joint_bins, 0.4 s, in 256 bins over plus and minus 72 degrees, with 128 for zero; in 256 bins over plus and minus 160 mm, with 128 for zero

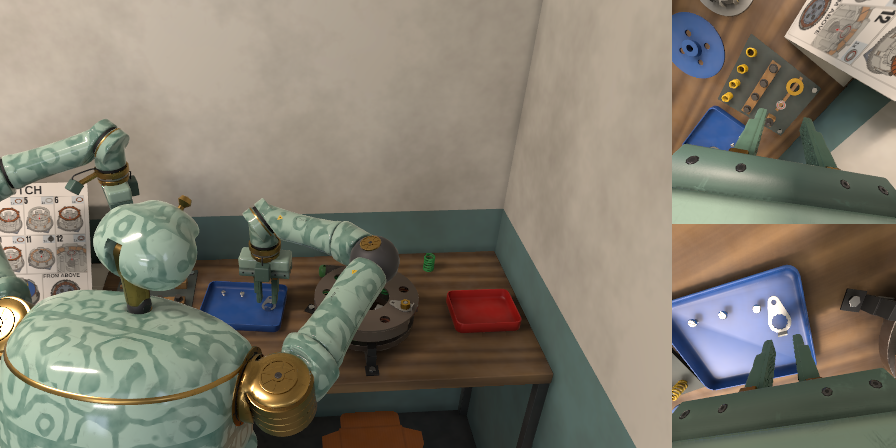R joints 120 19 -101 94 -108 99 31, 534 -53 49, -1 0 -100, 18 -98 0, 24. L joints 142 52 -102 103 -110 125 -40, 502 268 200, 1 0 -100, 73 68 0, 44. Torso joints 171. Base. Camera -512 -495 991, 81 22 -55, 27 -96 2

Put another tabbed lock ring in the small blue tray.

146 138 133 132 135 145 134 55 128 128 128 128 128 128 128 102 128 128 128 128
